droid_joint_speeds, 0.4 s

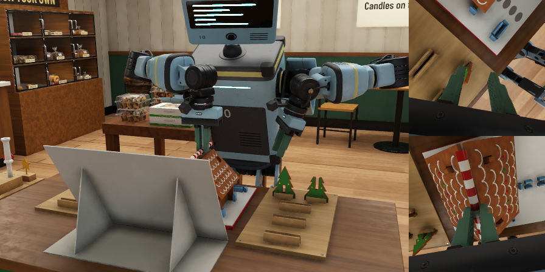R joints 131 2 -100 72 -72 86 67, 525 41 182, -1 1 -100, 2 -100 -1, 11. L joints 148 69 -119 131 107 -66 -3, 385 237 155, 5 -33 -94, -87 -48 12, 35. Torso joints 416. Base. Camera 1628 480 515, -90 -35 -24, -36 93 -1

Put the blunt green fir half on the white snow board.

[0.00, 0.00, 0.00, 0.00, 0.00, 0.00, 0.00, 1.00, 0.03, 0.20, 0.05, -0.15, -0.09, -0.56, -0.86, 0.68, 0.000, 0.000, 0.000, 0.000]
